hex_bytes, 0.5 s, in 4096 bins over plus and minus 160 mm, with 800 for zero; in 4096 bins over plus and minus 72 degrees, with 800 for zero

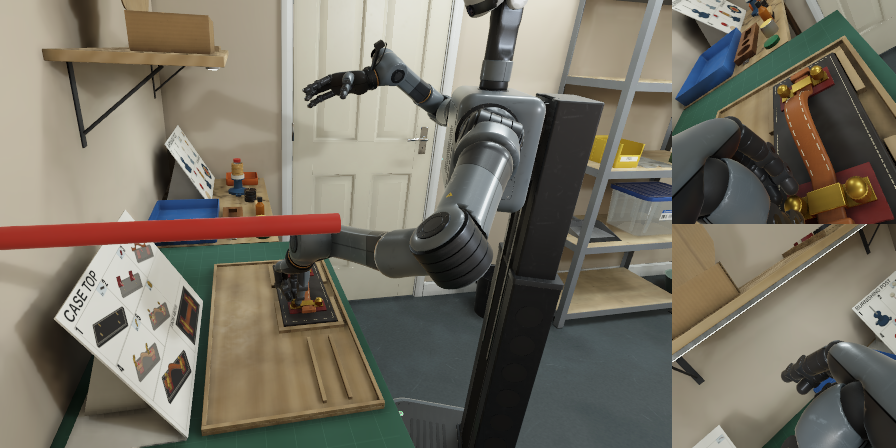R -24 111 1179, -50 40 -77, -82 5 57, 96, tips 17 -13 122, 29 106 123, 6 107 125, -18 107 121. L -74 563 878, 2 100 -2, 51 -2 -86, 13, tips 17 -32 123, 25 -62 125, 6 -62 124, -13 -40 66. Base. Camera 1440, 2 38 92, 100 -5 0

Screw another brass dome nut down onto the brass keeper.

8008008008008008000008008008008008008008008008008008008008087FE7F880C80A5DADBC800800800800800800800800800800800800800800800
